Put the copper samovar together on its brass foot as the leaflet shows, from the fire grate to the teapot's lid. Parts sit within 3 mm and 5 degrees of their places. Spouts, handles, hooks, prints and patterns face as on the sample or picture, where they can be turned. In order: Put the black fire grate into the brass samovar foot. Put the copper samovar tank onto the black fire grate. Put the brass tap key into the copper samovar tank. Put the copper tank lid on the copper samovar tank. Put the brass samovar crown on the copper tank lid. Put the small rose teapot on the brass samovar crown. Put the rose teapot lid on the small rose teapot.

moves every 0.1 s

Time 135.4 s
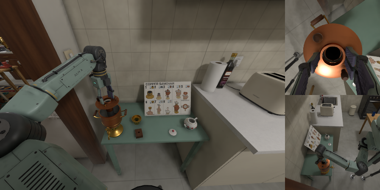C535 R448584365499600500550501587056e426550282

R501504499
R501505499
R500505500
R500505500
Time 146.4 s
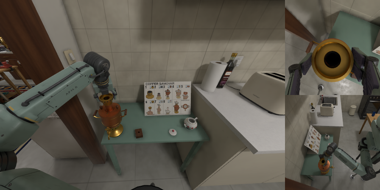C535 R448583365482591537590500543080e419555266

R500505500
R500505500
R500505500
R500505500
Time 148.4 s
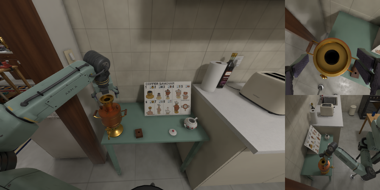C535 R449580364483591538591500542100e419554266

R541490500498511500520e507491515
R551496503498515499500e509492521
R555500503497516499500e509496525
R555504503497516499500e510499528
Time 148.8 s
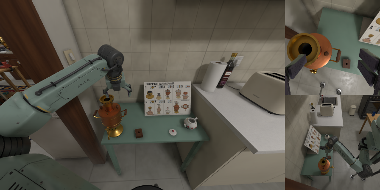C535 R470577365491592537597500523112e423551275

R555507503497516499500e512499529
R555511503498516500500e513500529
R553514502498516501500e515501530
R554517502497516501500e517502532
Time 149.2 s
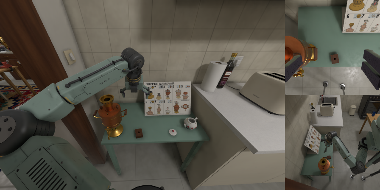C535 R494582366499594535600502499120e429551288

R552518503497516500500e518504532
R551520503498516500500e520506532
R551520503498516501500e522507532
R552521502498516501500e525507533
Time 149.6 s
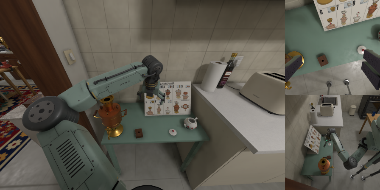C535 R517590367505595530597503475120e438552303

R550520502498516501500e526507531
R551520503498516501500e530508531
R552520503498516500500e532509530
R552520502498516500500e533510528
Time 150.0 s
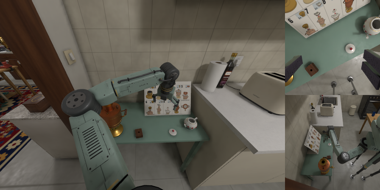C535 R539599368510596525588503452120e451556316

R551520502498516501500e536510527
R550521503498516501500e538511525
R550520503498516501500e540512523
R552520502498516501500e542513521
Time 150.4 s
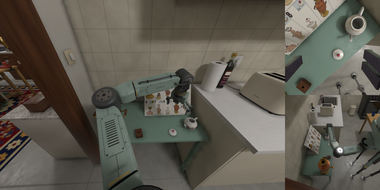C535 R561608369513597518574503432120e469560328

R551520502498516500500e543512518
R550521503498516500500e543513515
R548522503498515501500e545515513
R542528503498512501500e540519510
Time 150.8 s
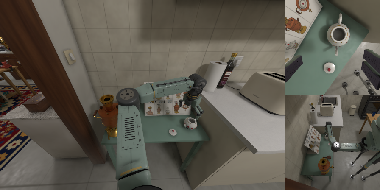C535 R583618370515598511555501417120e489566335

R531532504499508500500e528518506
R518529504500504499500
R508521502
R502510502
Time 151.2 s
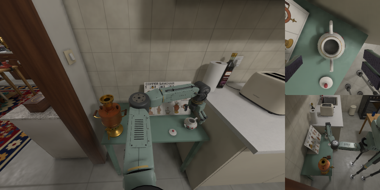C535 R593629371516598508549500413120e498573337

R500503501
R499500500500500500500
hold
R500502500500500500486
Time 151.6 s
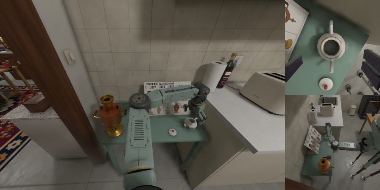C535 R593630371516598508549500413120e498573337

R501510502
R501520504
R503528504e504511501
R505532503
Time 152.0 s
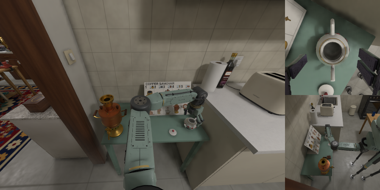C535 R594640373516598508549500413106e499577337

R505533503
R504530503
R503522502
R502514501501500500469
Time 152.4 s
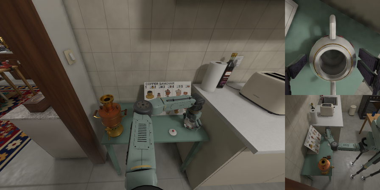C535 R595651374516598508549500413106e501584337

R501507501
hold
R500501500
hold
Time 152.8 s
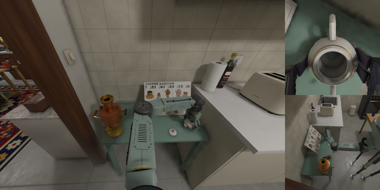C535 R596652374516598509549500413092e501585337

hold
R500489500
R500475500e499485501
R498461500e498476500
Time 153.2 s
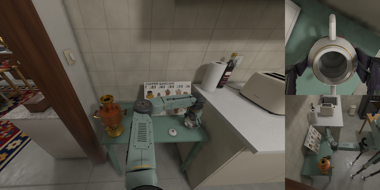C535 R595646374516598509549500413091e501583337

R494455499500498500500
R487459499499493500500
R480466499499487500500
R474471499500483500500e477481496
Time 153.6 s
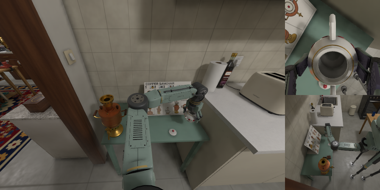C535 R589629373515598511560500420091e496574337

R470474499500482500500e475482495
R468475499500482500500e475482494
R468476498499482500500e476483493
R467475498499481501500e475483491
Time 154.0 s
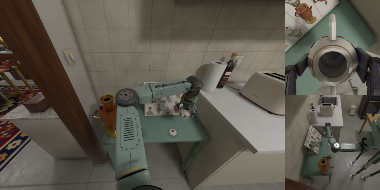C535 R575618373511598514580500440091e484566334

R468476498500482501500e478484491
R469476498500482500500e478484490
R468475499500482500500e479483489
R467475499499481500500e479484488
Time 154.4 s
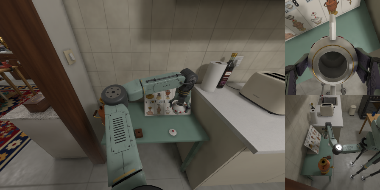C535 R561608372507598517594500465091e474559329

R468476498499482500500e480484487
R468476498500482501500e482484487
R468476498500482501500e483484486
R468477498500482500500e483484485
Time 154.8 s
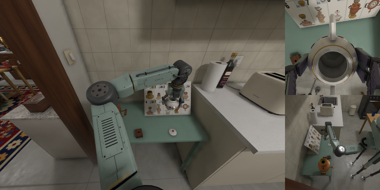C535 R546597371502598518600500492091e465552323

R467478498499481500500e483486485
R467479498499482500500e484487485
R466480498500482501500e484487484
R466481498500482501500e484488483
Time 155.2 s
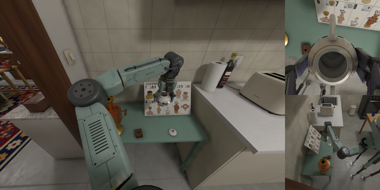C535 R532589370496598518598500520091e457546316

R465482498500482500500e485489483
R464483498500481500500e485489482
R465485498500482500500e486490482
R465486498500482500500e486491482
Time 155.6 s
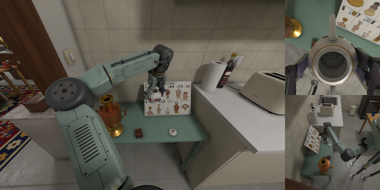C535 R516582369492598516589499546091e450541308

R463486498499481501500e487491482
R462487498499481501500e488492482
R462489497500482500500e488493482
R463490498500482500500e488494482
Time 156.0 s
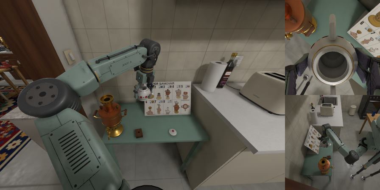C535 R499577368488598513572500569091e444538300

R461491498500481500500e489494483
R461492497500481501500e490495483
R461493497500482501500e491496483
R460493498500482500500e491497484
